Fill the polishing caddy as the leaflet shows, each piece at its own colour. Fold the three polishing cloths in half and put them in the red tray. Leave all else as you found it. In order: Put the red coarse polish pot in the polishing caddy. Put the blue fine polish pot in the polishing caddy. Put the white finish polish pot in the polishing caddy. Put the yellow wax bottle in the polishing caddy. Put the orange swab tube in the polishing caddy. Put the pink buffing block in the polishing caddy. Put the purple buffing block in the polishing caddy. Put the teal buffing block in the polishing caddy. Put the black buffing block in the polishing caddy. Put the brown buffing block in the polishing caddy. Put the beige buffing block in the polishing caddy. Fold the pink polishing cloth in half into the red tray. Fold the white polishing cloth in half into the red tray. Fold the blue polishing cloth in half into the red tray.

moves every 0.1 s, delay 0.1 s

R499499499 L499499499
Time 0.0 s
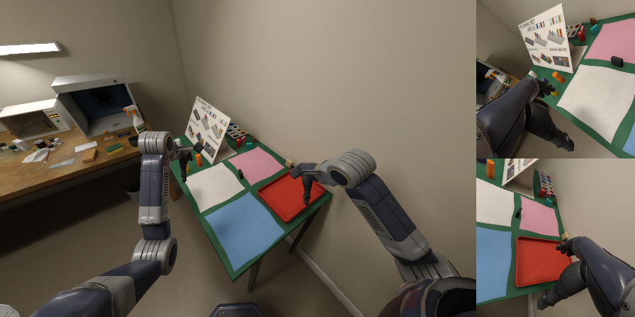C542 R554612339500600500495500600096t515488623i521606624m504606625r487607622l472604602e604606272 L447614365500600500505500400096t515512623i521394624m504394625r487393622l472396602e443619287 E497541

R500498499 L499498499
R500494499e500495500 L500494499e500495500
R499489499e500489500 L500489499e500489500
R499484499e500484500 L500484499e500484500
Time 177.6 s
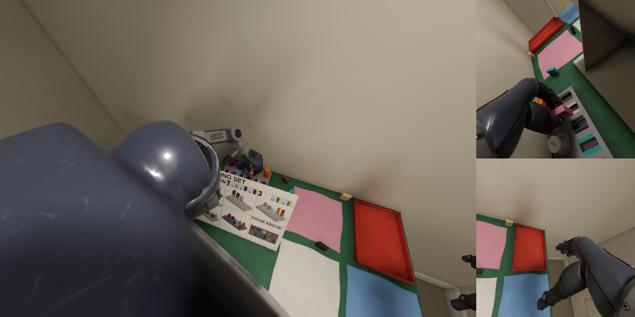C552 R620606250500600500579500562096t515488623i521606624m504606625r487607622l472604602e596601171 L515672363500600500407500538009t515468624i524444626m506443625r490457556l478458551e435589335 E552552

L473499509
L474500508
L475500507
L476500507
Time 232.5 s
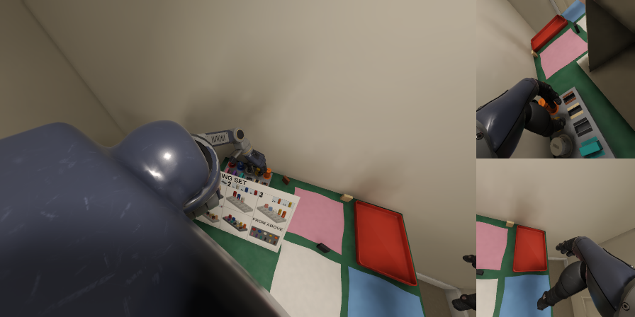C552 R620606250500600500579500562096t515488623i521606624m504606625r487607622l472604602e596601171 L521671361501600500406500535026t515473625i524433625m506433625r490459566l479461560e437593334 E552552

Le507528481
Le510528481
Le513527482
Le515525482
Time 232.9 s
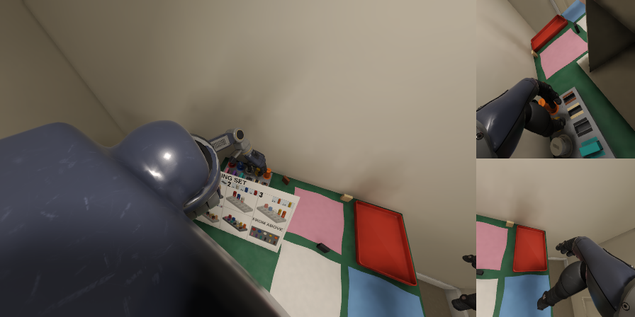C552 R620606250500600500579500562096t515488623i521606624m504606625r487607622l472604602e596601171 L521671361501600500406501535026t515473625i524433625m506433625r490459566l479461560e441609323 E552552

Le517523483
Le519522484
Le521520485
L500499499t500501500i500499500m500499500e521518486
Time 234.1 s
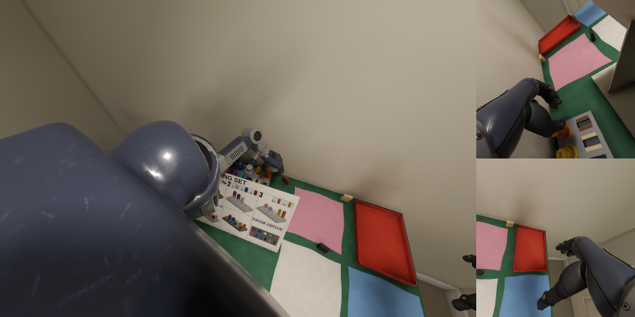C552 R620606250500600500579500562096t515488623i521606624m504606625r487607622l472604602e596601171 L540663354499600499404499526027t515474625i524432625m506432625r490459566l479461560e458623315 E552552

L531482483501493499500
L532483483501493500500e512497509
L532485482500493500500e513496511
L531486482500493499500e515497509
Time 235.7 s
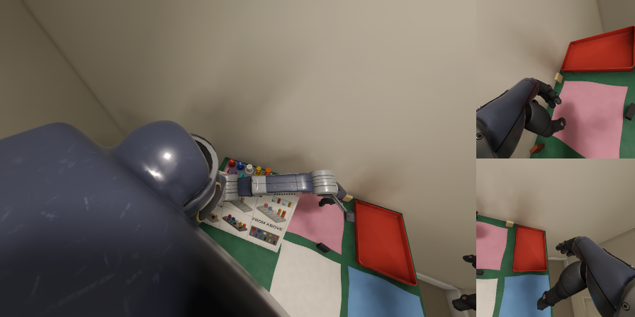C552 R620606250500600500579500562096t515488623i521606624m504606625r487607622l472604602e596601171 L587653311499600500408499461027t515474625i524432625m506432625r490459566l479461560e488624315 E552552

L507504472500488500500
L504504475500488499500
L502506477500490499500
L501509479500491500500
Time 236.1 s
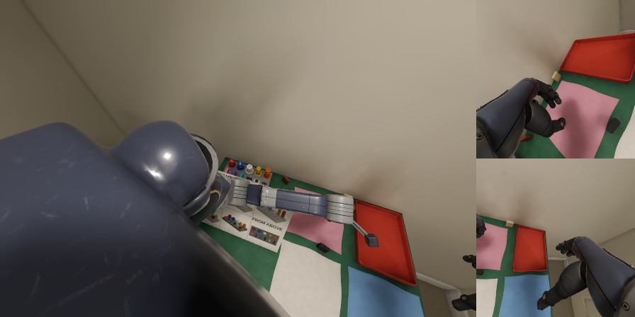C552 R620606250500600500579500562096t515488623i521606624m504606625r487607622l472604602e596601171 L591656298500600500417500444027t515474625i524432625m506432625r490459566l479461560e497624310 E552552

L501511481500492500500
L501513483500493500500
L500515483500493500500
L499517484500493500500
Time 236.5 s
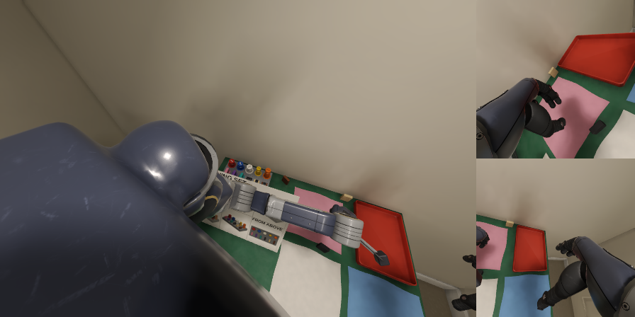C552 R620606250500600500579500562096t515488623i521606624m504606625r487607622l472604602e596601171 L592661291500600500424500435027t515474625i524432625m506432625r490459566l479461560e500624307 E552552

L498518485500494500500
L497518486500494500500
L497518486500494500500
L497518487500494500500
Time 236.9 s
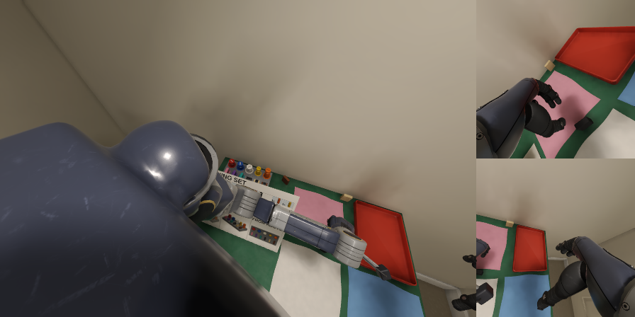C552 R620606250500600500579500562096t515488623i521606624m504606625r487607622l472604602e596601171 L591669285499600500431500428027t515474625i524432625m506432625r490459566l479461560e503624303 E552552

L496517488500495500500
L495517488500495500500
L496512492500496499500e505499497
L498504497
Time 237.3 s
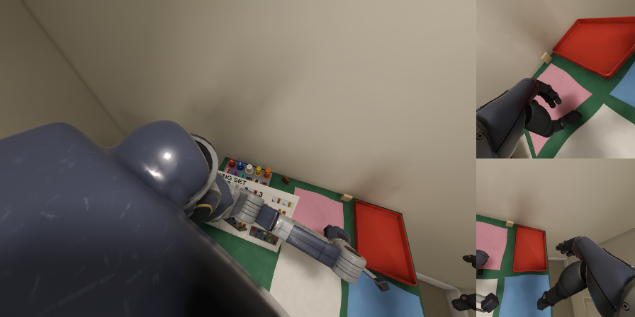C552 R620606250500600500579500562096t515488623i521606624m504606625r487607622l472604602e596601171 L590677279499600500437500423027t515474625i524432625m506432625r490459566l479461560e505625299 E552552

hold
hold
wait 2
L498500501
hold
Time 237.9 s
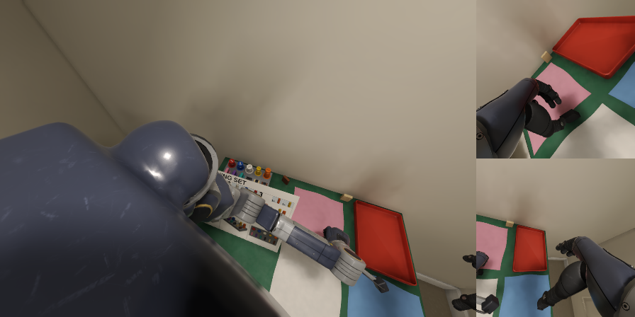C552 R620606250500600500579500562096t515488623i521606624m504606625r487607622l472604602e596601171 L590677279500600500437500422027t515474625i524432625m506432625r490459566l479461560e505624300 E552552

hold
L499504500
L499509500
L499513500
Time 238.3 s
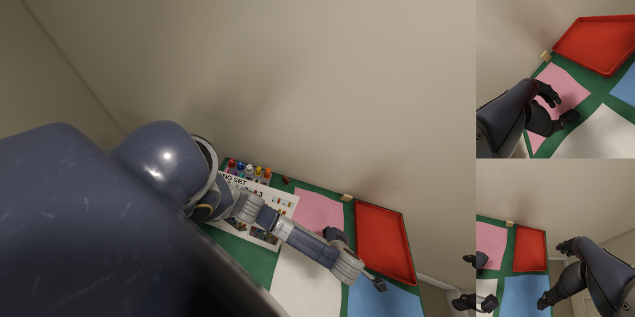C552 R620606250500600500579500562096t515488623i521606624m504606625r487607622l472604602e596601171 L590679279500600500437500422027t515474625i524432625m506432625r490459566l479461560e505625300 E552552

L499516501500499500500
L499518501
L499517500
L499514500
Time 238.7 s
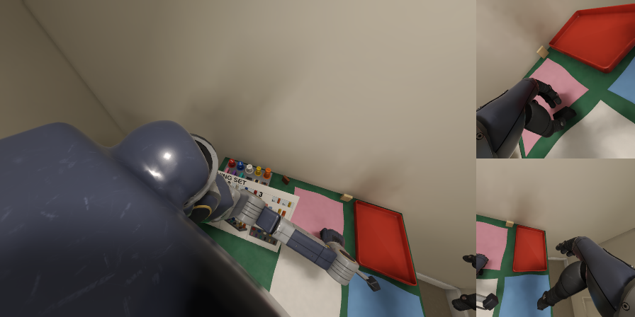C552 R620606250500600500579500562096t515488623i521606624m504606625r487607622l472604602e596601171 L590686279500600500438500422027t515474625i524432625m506432625r490459566l479461560e505625298 E552552

L499511500
L499506500
hold
L499499500499499500500
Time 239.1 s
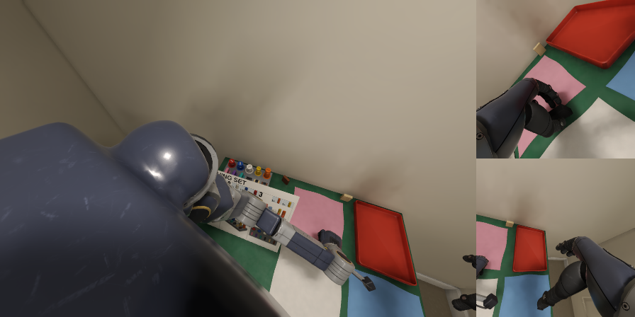C552 R620606250500600500579500562096t515488623i521606624m504606625r487607622l472604602e596601171 L590690279500600500438500422027t515474625i524432625m506432625r490459566l479461560e506625297 E552552

hold
hold
Lt500495500i500504500m500504500
Lt500494500i500505500m500505500
Lt500494500i500505500m500505500
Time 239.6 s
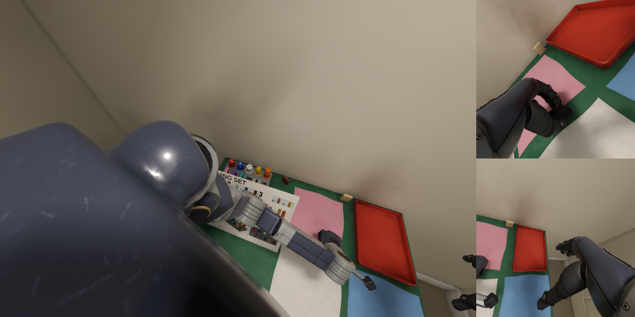C552 R620606250500600500579500562096t515488623i521606624m504606625r487607622l472604602e596601171 L590690279499600499438499421024t515472625i524434625m506434625r490459566l479461560e506625297 E552552

Lt500495500i500505500m500505500
Lt500495500i500505500m500505500
Lt500495500i500505500m500505500
Lt500500499i500506500m500501500
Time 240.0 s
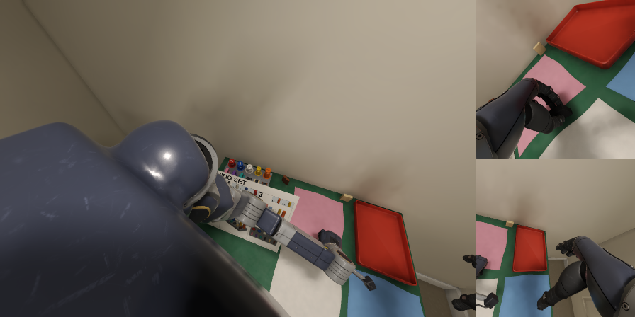C552 R620606250500600500579500562096t515488623i521606624m504606625r487607622l472604602e596601171 L590690279499600499438499421012t515467625i524440626m506440626r490459566l479461560e506625297 E552552

Lt500495498i500502499m500502499
Lt501489496i499504498m500504498r500500498l500500498
Lt502483495i499504498m499506497r500500497
Li499506498l501500497
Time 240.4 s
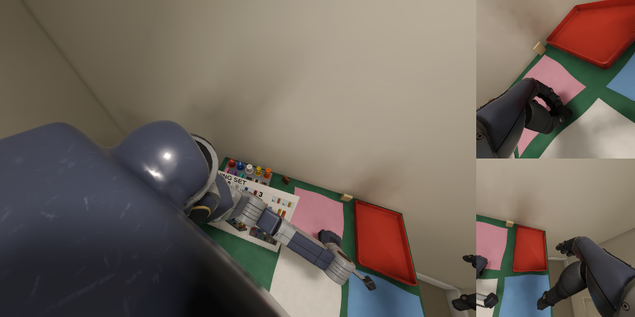C552 R620606250500600500579500562096t515488623i521606624m504606625r487607622l472604602e596601171 L590690279499600499438499421010t515466624i524441625m507440625r490459565l479461559e506625297 E552552

Lm499507497r500500497l501500497
Lt501487496i498507497r500500497
Ll500500498
Lr500500497l500500498
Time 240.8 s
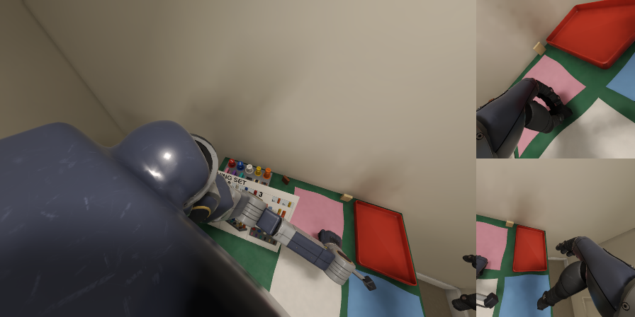C552 R620606250500600500579500562096t515488623i521606624m504606625r487607622l472604602e596601171 L590690279499600499438499421010t515465624i524441625m506440625r490460561l479461556e506625297 E552552

hold
Lr500499497l500499498
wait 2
Lr499499498l500499498
L498498501
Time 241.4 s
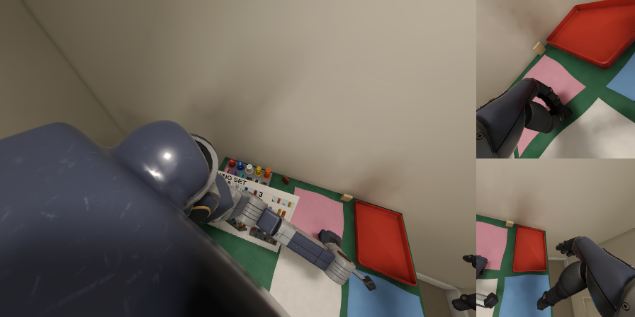C552 R620606250500600500579500562096t515488623i521606624m504606625r487607622l472604602e596601171 L590690279499600499438499421010t515465624i523441625m506441625r491459557l479460553e506625297 E552552

L498497500
L499496500
L499495500
L499493500
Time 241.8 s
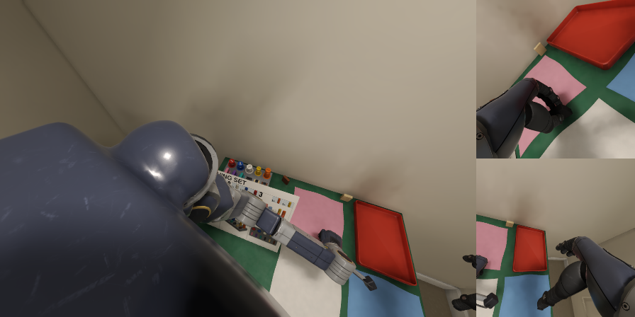C552 R620606250500600500579500562096t515488623i521606624m504606625r487607622l472604602e596601171 L590689279500600499438499421010t515465624i523441625m506441625r490458556l478459551e506625298 E552552

L498492500
L499490500
L499489500
L499487501
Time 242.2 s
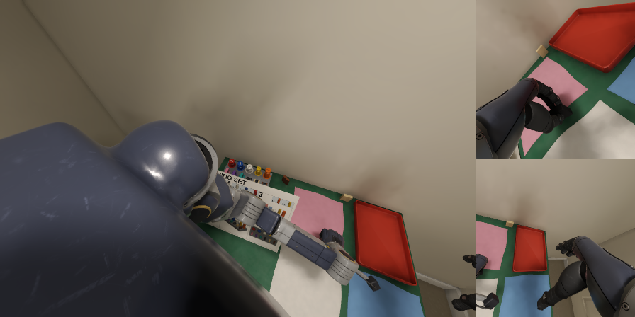C552 R620606250500600500579500562096t515488623i521606624m504606625r487607622l472604602e596601171 L590685279500600499438499421010t515465624i523441625m506441625r490458556l478459551e505625298 E552552

L499484500
L498481500
L498478500e503497505
L499475500
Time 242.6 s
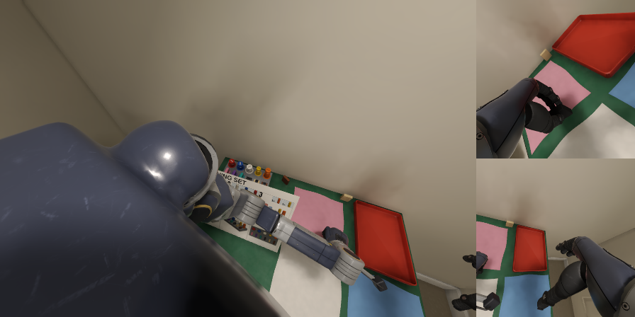C552 R620606250500600500579500562096t515488623i521606624m504606625r487607622l472604602e596601171 L590677279500600499438499421010t515465624i523441625m506441625r490458556l478459551e506624299 E552552

L499472500
L498471500
L499471500
L499474500
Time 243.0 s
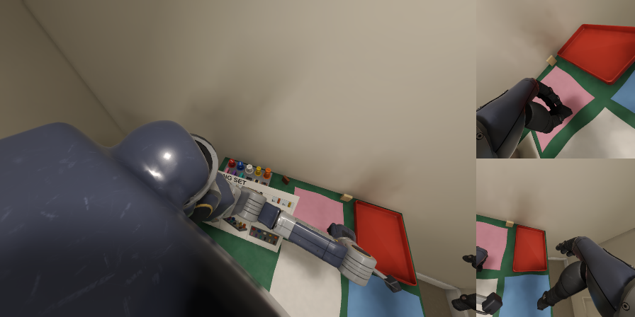C552 R620606250500600500579500562096t515488623i521606624m504606625r487607622l472604602e596601171 L590666279500600499439499421010t515465624i523441625m506441625r490458556l478459551e507624300 E552552

L499477500
L498481500
L499484500
L499490500
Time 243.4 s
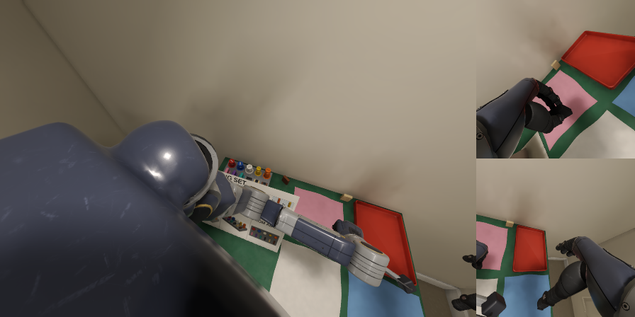C552 R620606250500600500579500562096t515488623i521606624m504606625r487607622l472604602e596601171 L590656279500600499439499421010t515465624i523441625m506441625r490458556l478459551e510622301 E552552

hold
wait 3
L498499501
R498495500e501495501 L498495501e501494503
R498487500e501487501 L499488500e502486503
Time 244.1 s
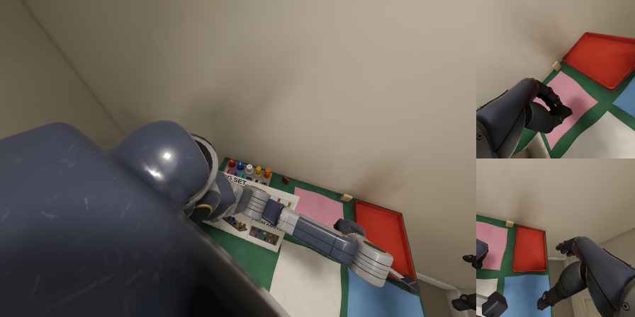C552 R620606250500600500579500562096t515488623i521606624m504606625r487607622l472604602e596601171 L590655279499600499438499421010t515465624i523441625m506441625r490458556l478459551e510622301 E552552

R498479500e501481501 L499480500e502480501
R498474500e503477502 L498474500e502478500
R498474500e503476502 L498474500e502478500
R499478501e501478501 L499477500e501479500
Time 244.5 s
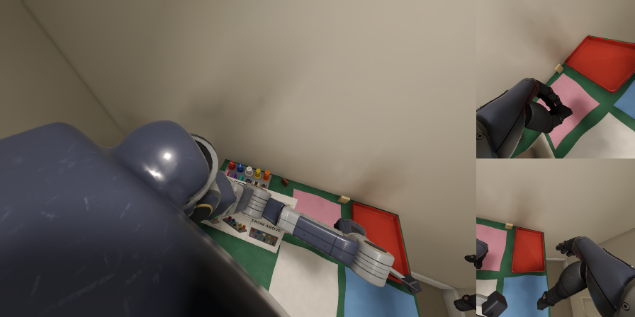C552 R619605250500600500579500562096t515488623i521606624m504606625r487607622l472604602e596600172 L590654279499600499439499421010t515465624i523441625m506441625r490458556l478459551e510621302 E552552

R499480501e500480501 L499479500e500479500
R498480500e500480500 L499480500e500479500
R498482500e498482499 L499483500t500487495m500507496r500499500l500499500e499480500
R498489500e496488499 L498490500e498485500
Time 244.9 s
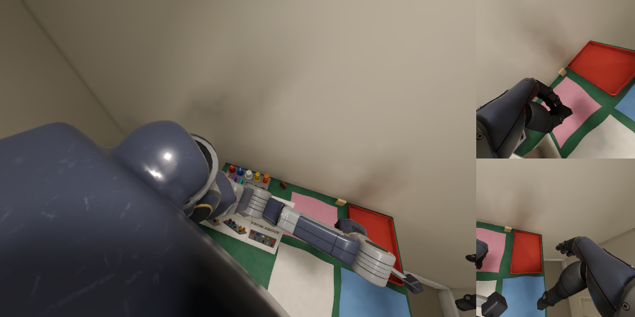C552 R620605251500600500579500562096t515488623i521606624m504606625r487607622l472604602e597600172 L590653279499600499439499421010t515465624i523441625m506441625r490458556l478459551e511621302 E552552

R498497500
hold
hold
hold
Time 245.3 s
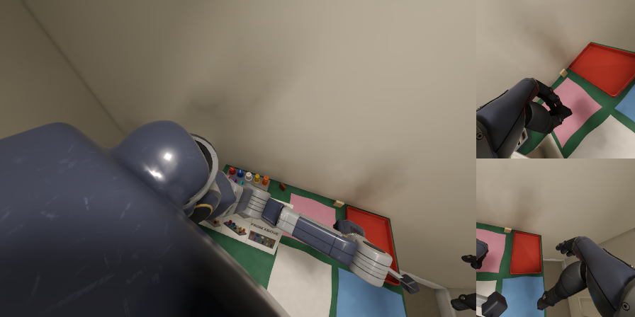C552 R620606251500600500579500562096t515488623i521606624m504606625r487607622l472604602e595601171 L590655279499600499438499421010t514465624i523441625m506441624r490457556l478458551e510621302 E552552

hold
hold
L499499501500501500500
L500498503500503500500
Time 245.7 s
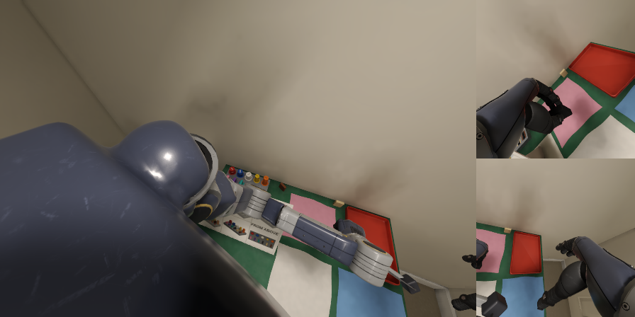C552 R620606251500600500579500562096t515488623i521606624m504606625r487607622l472604602e595601171 L590655279499600499438499421010t514465624i523441625m506441624r490457556l478458551e510621302 E552552

L501497506500505499500e499498508
L501496508500506499500e498497511
L502495510500508500500e497497513
L502495511500509500500e496496514
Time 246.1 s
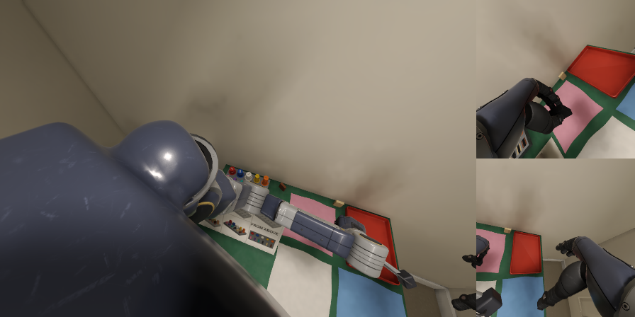C552 R620606251500600500579500562096t515488623i521606624m504606625r487607622l472604602e595601171 L591654282500600499432499426009t514465624i523441625m506441624r490457556l478458551e509621305 E552552

L501494514500510500500e494496517
L500493516500512500500e491495519
L499493518500514500500e489494521
L498492521500515499500e487493523
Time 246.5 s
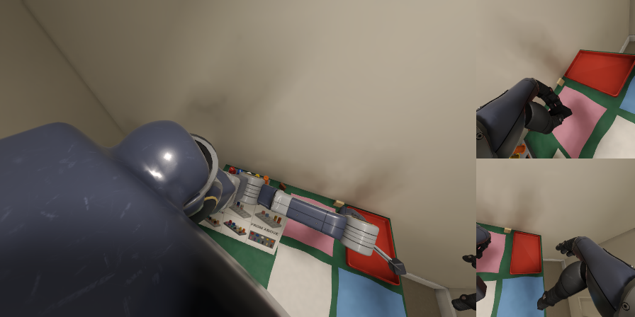C552 R620606250500600500579500562096t515488623i521606624m504606625r487607622l472604602e595601171 L592651289499600500419499441009t514465624i523441625m506441624r490457556l478458551e505618314 E552552

L496492523500515500500e484493525
L494491525500516500500e482491525
L492490527500518500500e478489526
L488490530500519500500e475487527
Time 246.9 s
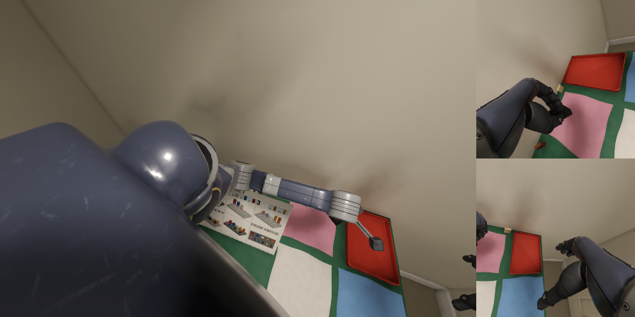C552 R620606250500600500579500562096t515488623i521606624m504606625r487607622l472604602e595601171 L590648300499600500407500464009t514465624i523441625m506441624r490457556l478458551e497615325 E552552

L484490533499519500500e472486528
L480489535499520500500e469483528
L477489536500520500500e467479526
L474489536500519500500e466477523
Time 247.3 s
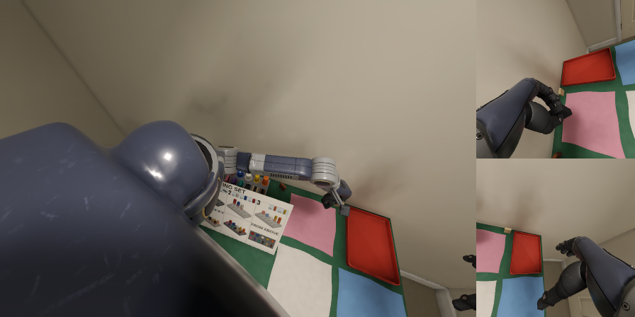C552 R620606250500600500579500562096t515488623i521606624m504606625r487607622l472604602e596601171 L583643315499600500400499493009t514465624i523441625m506441624r490457556l478458551e483607337 E552552

L472490534500517500500e466476520
L470490533500516500500e467475518
L468490532499515500500e468474515
L466490530499514500500e468472513
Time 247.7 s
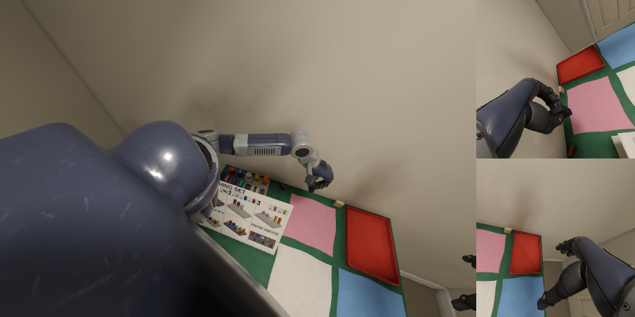C552 R620606250500600500579500562096t515488623i521606624m504606625r487607622l472604602e596601171 L572640328500600500401500515009t514465624i523441625m506441624r490457556l478458551e472599343 E552552

L465490529500512500500e469470510
L463490528500511500500e470469507
L462489527500509500500e471468505
L462489525500507500500t502487496i500506498m500507497e472467503
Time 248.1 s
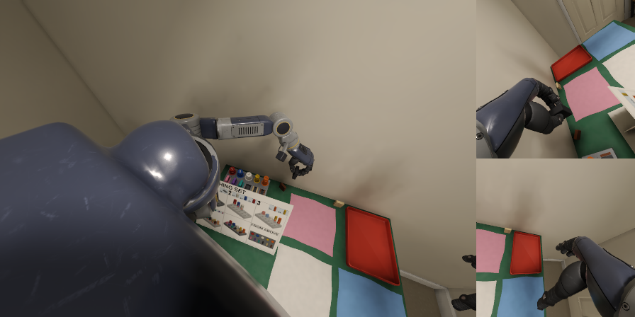C552 R620606250500600500579500562096t515488623i521606624m504606625r487607622l472604602e596601171 L556636341500600500405500532009t514465624i523441625m506441624r490457556l478458551e457587347 E552552

L463490522499505501500e475466501
L465490521499503501500e478465499
L467490519500502500500e481468497
L470491516e482472495
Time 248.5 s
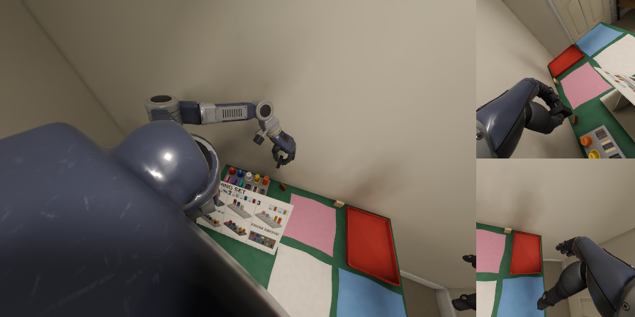C552 R620606250500600500579500562096t515488623i521606624m504606625r487607622l472604602e596601171 L539631353500600500408500538010t515465624i524441625m507441624r490457556l478458551e442568347 E552552

L473492514500499500500e486473495
L476493512e488475495
L480494510500499501500e491482495
L485496507500498501500e494487496
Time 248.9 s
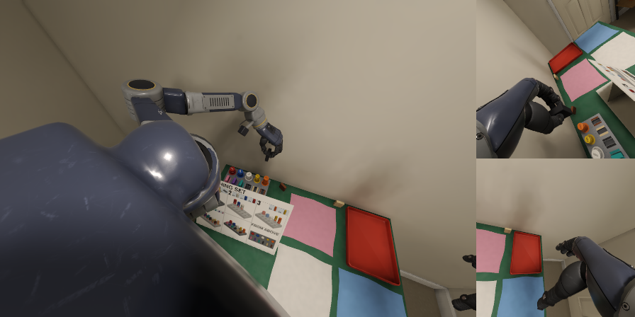C552 R620606250500600500579500562096t515488623i521606624m504606625r487607622l472604602e596601171 L529628359500600500407500537010t515465624i524441625m507441624r490457556l478458551e436558344 E552552

L490497505e497491498
L494498502e499495499
L497498500e500496500
Le502498501
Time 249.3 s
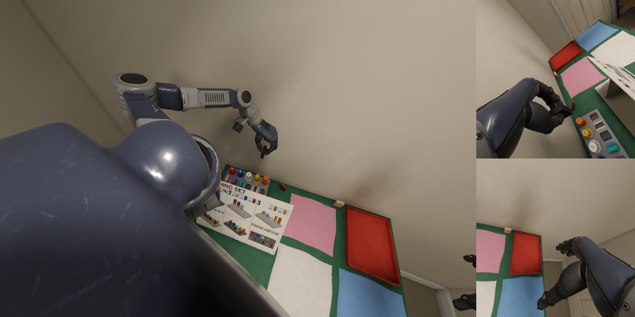C552 R620606250500600500579500562096t515488623i521606624m504606625r487607622l472604602e596601171 L526627360500600500407500536010t515465624i524441625m507441624r490457556l478458551e435555343 E552552

hold
hold
hold
hold
hold
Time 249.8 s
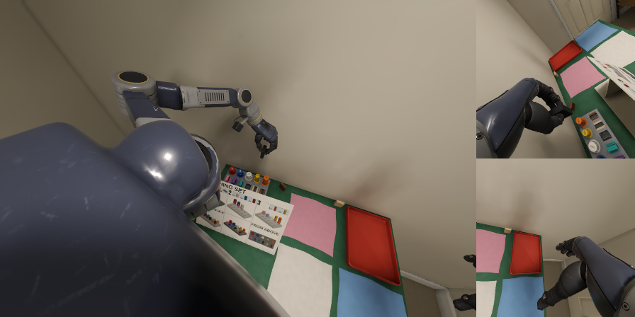C552 R620605250500600500579500562096t515488623i521606624m504606625r487607622l472604602e596601171 L526626360500600500407500536010t515465624i524441625m507441624r490457556l478458551e435554343 E552552

L500500498
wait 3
R499501499 L499501498
R499507499e499506500 L499506498e500508500
R499515498e500514500 L499514499e501516500
R500521498e500521500 L500521499e501523501
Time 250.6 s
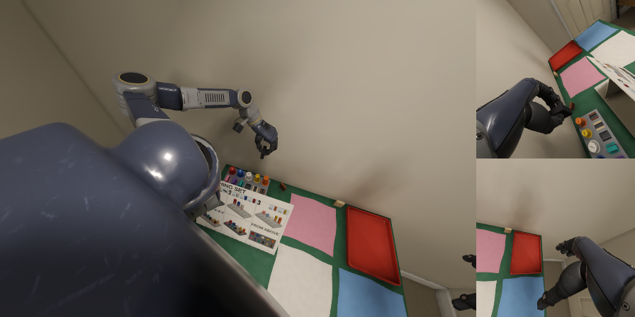C552 R620606251500600500579500562096t515488623i521606624m504606625r487607622l472604602e596601171 L526627360500600500407500536010t515465624i524441625m507441624r490457556l478458551e435555343 E552552

R500525499e498524500 L500526499e501525501
R500525499e497524500 L500525499e501524501
R499521499e499521500 L499521499e501521501
R499518499e501519501 L499518499e501519500
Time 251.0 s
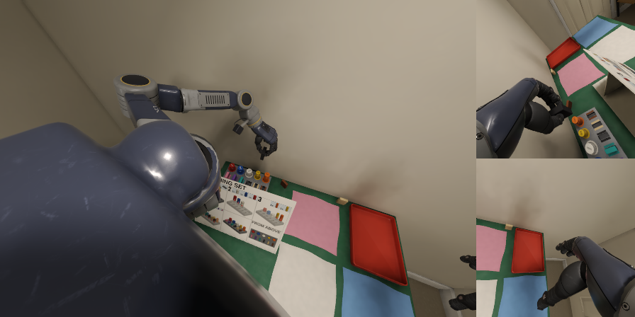C552 R620608250500600500579500562096t515488623i521606624m504606625r487607622l472604602e595602170 L526629360500600500407500536010t515465624i524441625m507441624r490457556l478458551e435556343 E552552

R499517499e502518501 L499516499e500518500
R499514499e505515502 L499512499e500516500
L499505499e500509500
Le502502501
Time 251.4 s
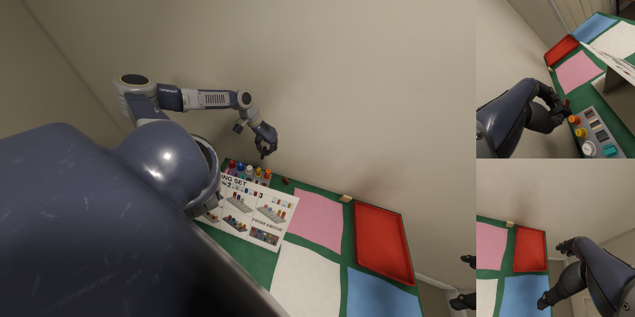C552 R620606250500600500579500562096t515488623i521606624m504606625r487607622l472604602e596601171 L526627360500600500407500536010t515465624i524441625m507441624r490457556l478458551e435555343 E552552

Lt502486496m499506498
hold
hold
L498505499
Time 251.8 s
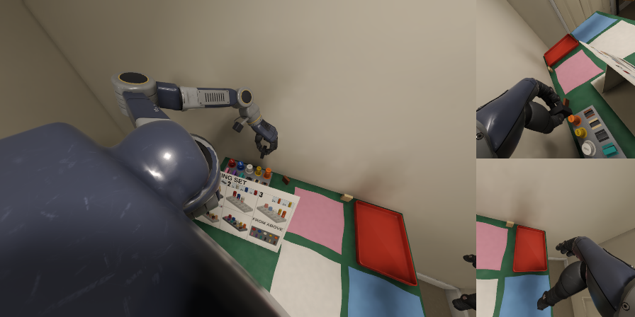C552 R620606250500600500579500562096t515488623i521606624m504606625r487607622l472604602e596601171 L526627360499600500407499536010t515465624i524441625m506440625r490457556l478458551e435554343 E552552

L496511500
L495513501
L495513501
L494515500e500507500
